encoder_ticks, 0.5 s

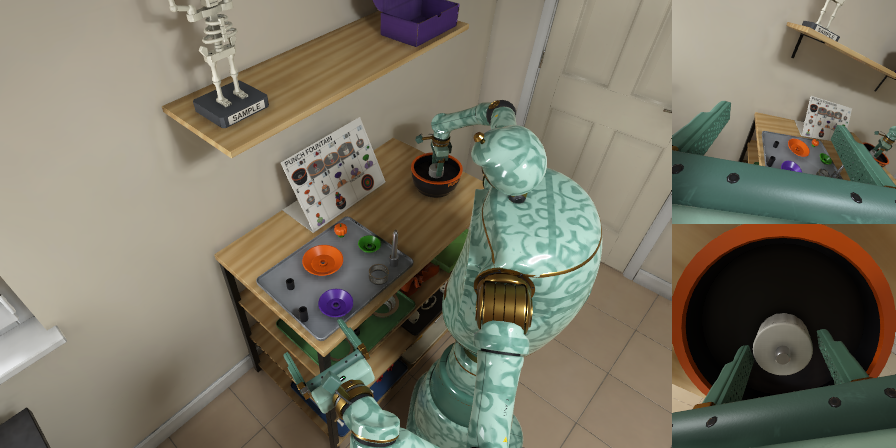R joints 47 90 -85 63 129 -64 144, 246 -712 96, 1 0 -100, 33 -94 0, 70. L joints -4 55 51 112 -82 83 -51, 383 422 498, 70 -71 -7, -69 -70 17, 110. Torso joints 456. Base. Camera 182 870 1289, 22 -68 -70, -96 -27 -4
2588,3076,1083,2764,3516,1318,3686,70,2000,2669,2627,3321,1113,2991,1468,110,456,0,0,2048

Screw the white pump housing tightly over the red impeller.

2564,3074,1109,2762,3517,1315,2905,70,2000,2669,2627,3321,1113,2991,1468,110,456,0,0,2048
